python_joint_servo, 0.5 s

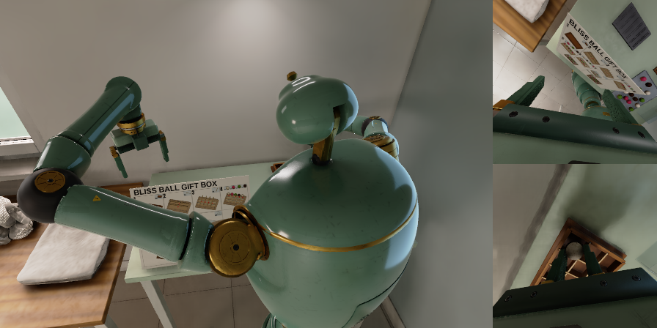R joints 66 61 -79 61 -120 85 46, 475 -534 67, 0 0 -100, -95 -32 0, 31. L joints 137 51 -112 101 160 -121 88, 425 277 433, 0 0 -100, 0 -100 0, 110. Torso joints 415. Base. Camera -248 383 891, 66 -44 -61, -58 -81 -3
right.servo_j([1.152, 1.064, -1.376, 1.059, -2.096, 1.491, 0.804])
right.gripper.move(0.031)
left.servo_j([2.397, 0.884, -1.954, 1.755, 2.785, -2.109, 1.536])
left.gripper.move(0.110)
torso.move(0.415)
base.move(0.000, 0.000, 0.000)

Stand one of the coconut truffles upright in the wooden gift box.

right.servo_j([1.111, 1.036, -1.369, 1.022, -2.087, 1.433, 0.818])
right.gripper.move(0.028)
